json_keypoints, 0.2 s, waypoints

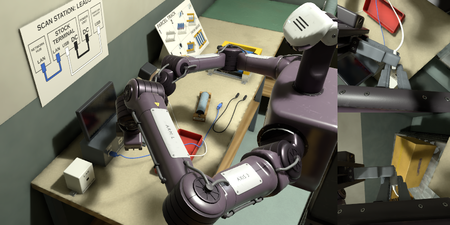R 456 202 292, -13 91 -39, 22 -36 -91, 15. L 474 221 298, 21 -36 -91, -45 79 -42, 13. Base. Camera 54 849 1015, 34 -70 -63, -90 -44 0
{"right": {"points": [471.9, 92.6, 339.5, 452.5, 208.1, 307.9, 460.2, 195.5, 276.4]}, "left": {"points": [448.5, 264.1, 406.9, 466.5, 233.8, 291.0, 481.5, 207.7, 304.9]}, "base": [0.0, 0.0, 0.000]}

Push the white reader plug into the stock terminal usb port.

{"right": {"points": [472.0, 93.0, 339.9, 453.8, 205.6, 301.4, 458.0, 198.3, 283.2]}, "left": {"points": [447.6, 265.9, 410.9, 463.2, 239.8, 292.8, 483.0, 205.3, 311.2]}}
